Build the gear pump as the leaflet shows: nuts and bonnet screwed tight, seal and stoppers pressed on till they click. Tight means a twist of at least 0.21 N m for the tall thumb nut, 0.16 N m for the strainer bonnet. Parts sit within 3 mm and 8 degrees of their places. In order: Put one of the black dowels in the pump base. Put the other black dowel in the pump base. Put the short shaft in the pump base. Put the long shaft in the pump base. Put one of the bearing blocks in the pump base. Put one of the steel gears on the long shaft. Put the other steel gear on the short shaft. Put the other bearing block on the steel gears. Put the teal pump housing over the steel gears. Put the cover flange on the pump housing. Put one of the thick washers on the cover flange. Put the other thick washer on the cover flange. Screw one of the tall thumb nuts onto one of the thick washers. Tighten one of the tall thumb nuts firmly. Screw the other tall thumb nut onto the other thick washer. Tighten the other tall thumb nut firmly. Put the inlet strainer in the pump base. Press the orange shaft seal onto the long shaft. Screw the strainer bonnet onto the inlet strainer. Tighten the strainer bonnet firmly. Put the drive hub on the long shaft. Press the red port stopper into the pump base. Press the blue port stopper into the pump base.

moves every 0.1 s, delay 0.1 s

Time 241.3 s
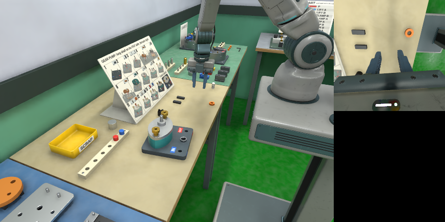C531 R540614494499600500598500480036e551479453

R532504557500479500500e512509546
R532504556500480500500
R532505556501481500500
R529507551501484500500
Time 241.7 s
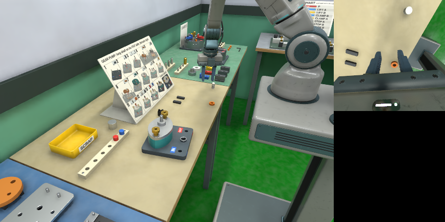C531 R555616521500600500599500513036e557484472

R525510543500487500500
R516513528500492500500
R508514514
R502509505
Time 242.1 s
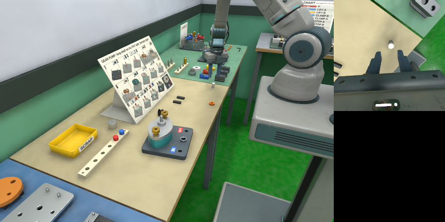C531 R563620534500600499597501526036e561490484

R500503501501500500500
hold
hold
hold
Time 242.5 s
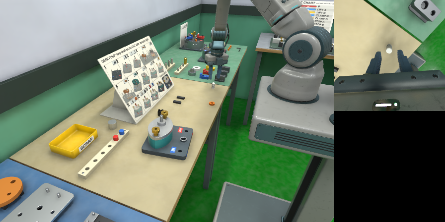C531 R563622534500600500597500526036e561490485

hold
hold
R500501500
hold
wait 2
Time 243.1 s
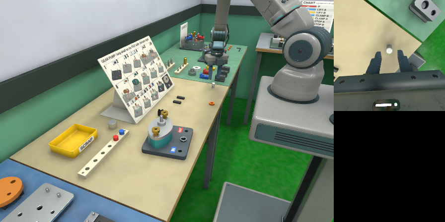C531 R563622534500600500597500526036e561490485

R500504499
R500510498
R500515498
R500517499
R500514500
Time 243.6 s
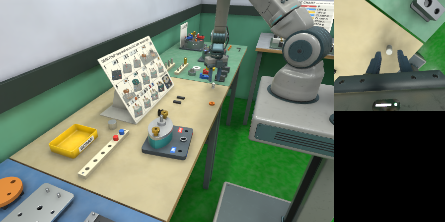C531 R563627534500600500597500526036e560493488

R500510500
hold
hold
R500500500
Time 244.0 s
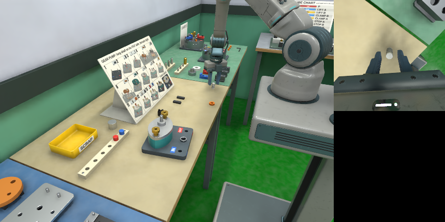C531 R563630534500600500597500526036e560495489

R500500500500500500486
R500501500
hold
hold
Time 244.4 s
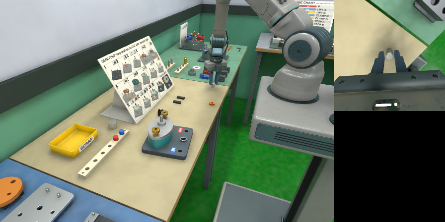C531 R563630534500600500597500526022e560495489

R500500500500500500486
hold
hold
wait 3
R500490500
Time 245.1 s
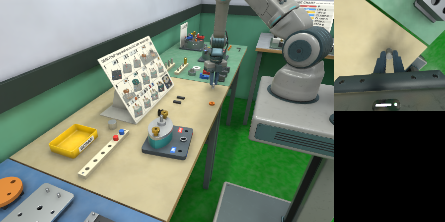C531 R563631534500600500597500526014e560495489

R500481498
R496474489
R491473478
R484480462
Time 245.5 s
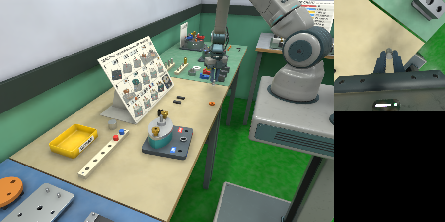C531 R561621529499600500597500526014e561488482

R479491448e489482463
R476497440
R475499439
R476499440
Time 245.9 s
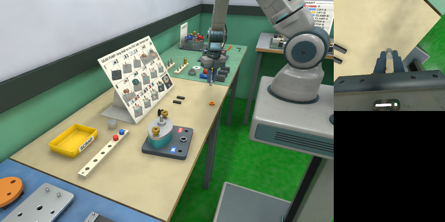C531 R553618509500600501597500526014e556481466

R476499440
R476499440
R476499440
R476499440
